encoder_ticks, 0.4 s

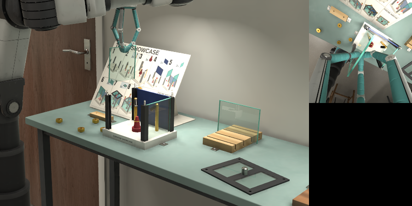R joints 98 31 -87 95 -80 100 -25, 472 -55 303, -7 -3 -100, -1 -100 3, 0, tips 0 -8 198, 3 3 199, -4 3 198. Torso joints 456. Base. Camera -795 -1333 637, 72 64 -28, 67 -74 1
3165,2405,1063,3125,1136,3187,1761,0,0,-8,198,3,3,199,-4,3,198,456,0,0,2048

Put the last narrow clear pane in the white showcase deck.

3155,2404,1060,3132,1127,3176,1759,40,0,18,187,-27,-16,180,27,-15,181,456,0,0,2048
